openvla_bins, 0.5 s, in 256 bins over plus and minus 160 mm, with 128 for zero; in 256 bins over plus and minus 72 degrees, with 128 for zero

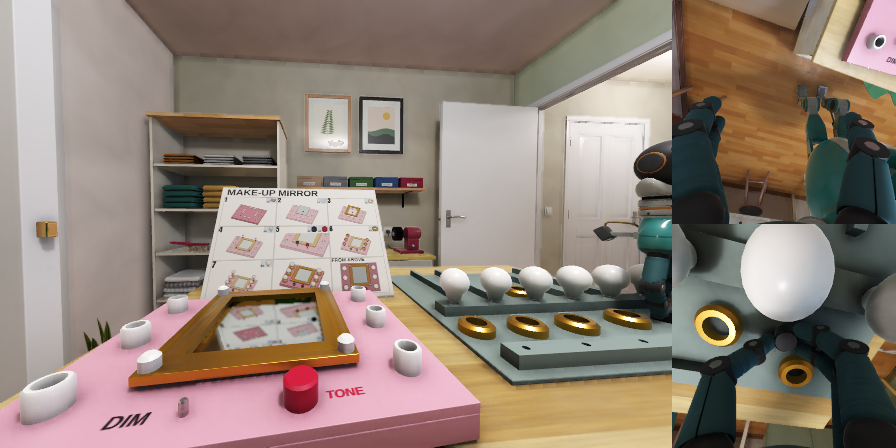R 537 136 367, 0 100 3, 94 -1 34, 18, tips 0 -17 145, 12 18 146, -12 18 146. L -358 -43 13, 0 100 3, 94 -1 34, 126, tips 0 75 145, 12 -74 147, -12 -74 147. Base. Head -20 2. Camera 175, 0 -100 -3

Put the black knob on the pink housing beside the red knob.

113 96 123 128 128 128 7 128 128 128 128 128 128 128 128 128 128 128 128 128 128 128 255 128 128 128 128 128 128 128 128 128 128 128 128 128 128
